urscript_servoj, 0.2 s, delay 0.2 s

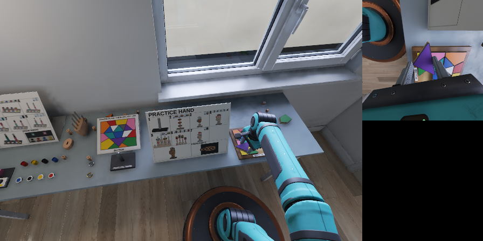R joints 35 -23 133 1 69 60, 343 -193 90, 1 1 -100, 100 -9 0, 49. Camera 140 298 898, 51 -26 -82, -45 -89 1
servoj([0.6079, -0.3959, 2.3288, 0.0145, 1.2098, 1.0487])
rq_move(140)

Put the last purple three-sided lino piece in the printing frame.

servoj([0.8142, -0.2961, 2.3161, -0.0004, 1.1172, 1.0590])
rq_move(148)
